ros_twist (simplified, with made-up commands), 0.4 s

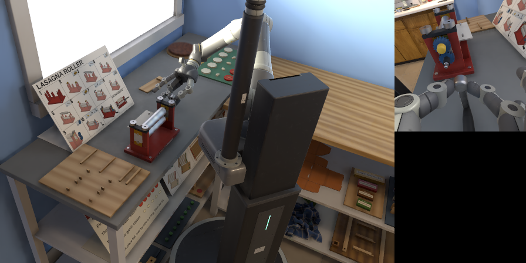R 498 137 954, -61 69 -39, 79 56 -25, 16, tips 0 -20 175, 30 96 176, 0 19 177, -30 103 174. Base. Camera -828 659 1870, 71 -35 -62, -39 -92 8

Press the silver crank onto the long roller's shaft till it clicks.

twist: {linear: {x: -0.118, y: 0.028, z: -0.042}, angular: {x: 0.40, y: 0.27, z: -0.01}}
gripper: {position: 0.001}
thumb: {thumb_x: 0.000, thumb_y: 0.000, thumb_z: 0.000}
index: {index_x: 0.000, index_y: 0.000, index_z: 0.000}
middle: {middle_x: 0.000, middle_y: 0.000, middle_z: 0.000}
ring: {ring_x: 0.000, ring_y: 0.000, ring_z: 0.000}
cmd_vel: {linear: {x: 0.000, y: 0.000}, angular: {z: 0.000}}
